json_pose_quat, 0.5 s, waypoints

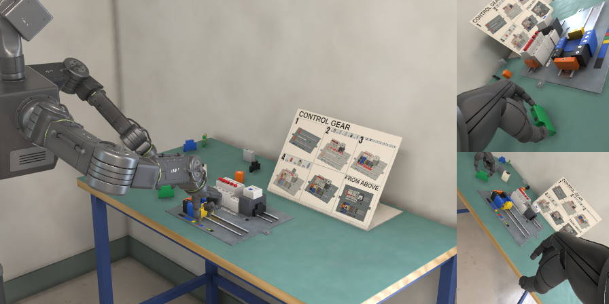R 431 -329 150, 0 1 -100, 90 43 0, 21, tips 12 16 104, 12 62 105, 5 37 62, -9 34 56, -18 33 50. L 546 137 42, 0 -1 -100, -95 30 0, 27, tips 13 -12 104, 12 -66 105, 6 -37 62, -9 -34 55, -18 -33 50. Base. Camera -392 -1804 973, 49 80 -35, 85 -52 -1
{"right": {"position": [0.431, -0.329, 0.150], "rotation": [0.002, -0.533, -0.846, -0.003], "gripper": 0.021, "thumb": [0.012, 0.016, 0.104], "index": [0.012, 0.062, 0.105], "middle": [0.005, 0.037, 0.062], "ring": [-0.009, 0.034, 0.056], "little": [-0.018, 0.033, 0.050]}, "left": {"position": [0.546, 0.137, 0.042], "rotation": [0.001, 0.592, -0.806, 0.002], "gripper": 0.027, "thumb": [0.013, -0.012, 0.104], "index": [0.012, -0.066, 0.105], "middle": [0.006, -0.037, 0.062], "ring": [-0.009, -0.034, 0.055], "little": [-0.018, -0.033, 0.050]}, "base": [0.000, 0.000, 0.000]}

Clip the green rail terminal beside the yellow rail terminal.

{"right": {"index": [0.012, 0.061, 0.105], "middle": [0.005, 0.037, 0.063], "ring": [-0.009, 0.033, 0.056], "little": [-0.017, 0.033, 0.050]}, "left": {"rotation": [0.002, 0.594, -0.805, 0.002], "gripper": 0.017, "thumb": [0.013, -0.021, 0.104], "index": [0.012, -0.058, 0.105], "little": [-0.017, -0.033, 0.049]}}
